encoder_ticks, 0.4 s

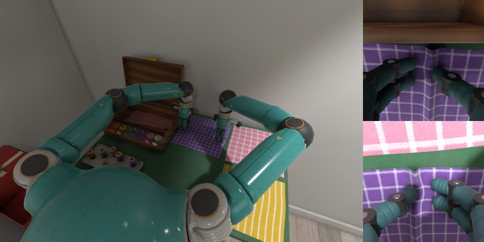R joints 121 72 -93 94 -79 77 56, 564 -249 797, 0 1 -100, -98 18 0, 17, tips 0 -16 146, 12 17 147, -12 18 147. L joints 128 21 -92 53 -75 82 46, 600 -62 797, 1 0 -100, 98 -19 1, 18, tips 0 18 146, 12 -16 147, -12 -17 147. Torso joints 333. Base. Camera -78 -223 1479, 71 19 -68, 24 -97 -3
3424,2871,988,3114,1154,2924,2684,17,0,-16,146,12,17,147,-12,18,147,3503,2292,1005,2648,1192,2975,2571,18,0,18,146,12,-16,147,-12,-17,147,333,0,0,2048

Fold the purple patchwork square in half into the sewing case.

3421,2868,986,3110,1152,2921,2683,3,0,-7,145,12,9,147,-12,16,146,3499,2287,1004,2638,1193,2977,2566,10,0,18,145,12,-9,147,-12,-9,147,332,0,0,2048
